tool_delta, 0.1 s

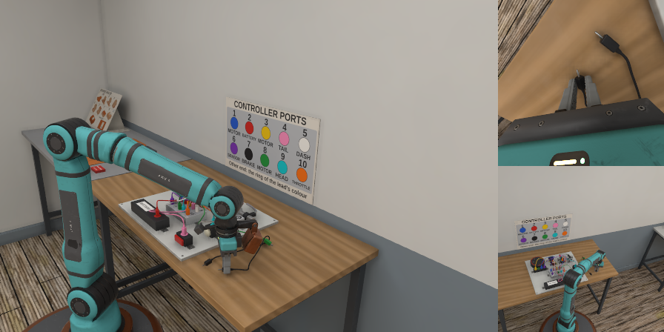R -53 706 1035, 0 100 0, -19 0 98, 17. Base. Camera 725, 1 33 94, 100 -3 0

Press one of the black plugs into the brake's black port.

R500501496500500500483 B500500500
